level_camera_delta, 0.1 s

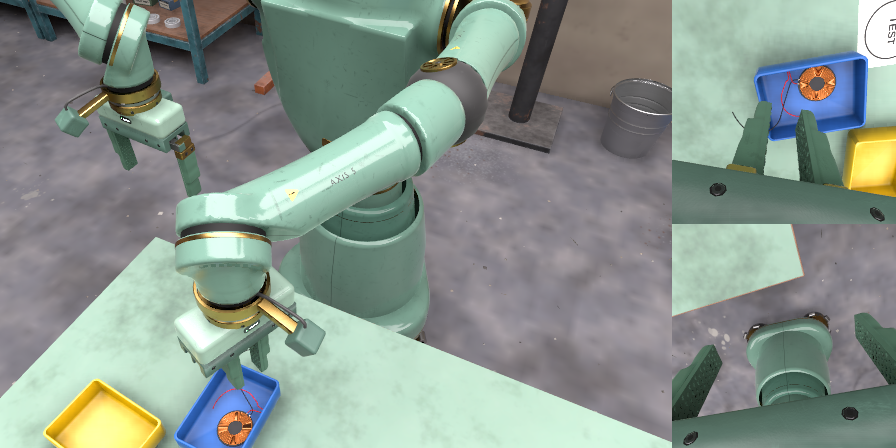R -251 486 562, 0 100 0, -87 0 49, 110. L -99 530 282, -3 100 -4, -73 -4 -68, 22. Camera 1476, 0 72 69, 100 0 0

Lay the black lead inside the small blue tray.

R500500500 L499480515502490499506
